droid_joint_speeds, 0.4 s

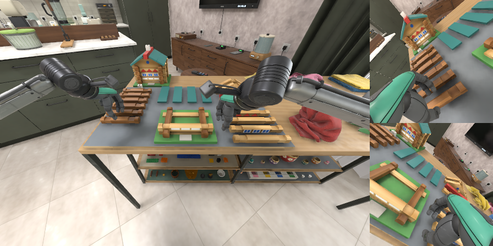R joints 93 54 -70 127 55 -89 68, 510 -130 93, 2 1 -100, 100 -1 2, 33, tips 15 23 124, 24 70 126, 6 70 126, -10 41 65, -22 40 58. L joints 79 63 -56 107 60 -74 40, 594 274 66, -1 -1 -100, -100 0 1, 32, tips 14 -23 124, 24 -71 126, 6 -70 125, -10 -40 66, -21 -39 60. Torso joints 153. Base. Head 0 29. Camera 199 0 377, 73 0 -68, 0 -100 0

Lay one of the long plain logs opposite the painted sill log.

[-0.19, 0.83, 0.21, 0.15, 0.29, 0.44, -0.49, 0.66, 0.000, 0.000, 0.000, 0.000, 0.000, 0.000, 0.000, 0.000, 0.000, 0.000, -0.002, 0.003, 0.000, 0.000, 0.000, 0.00, 0.00, 0.00, 0.00, 0.00, 0.00, 0.00, 0.66, 0.000, 0.000, 0.000, 0.000, 0.000, 0.000, 0.000, 0.000, 0.000, 0.000, 0.000, 0.000, 0.000, 0.000, 0.000, 0.000, 0.000, 0.000, 0.000, 0.00, 0.00]
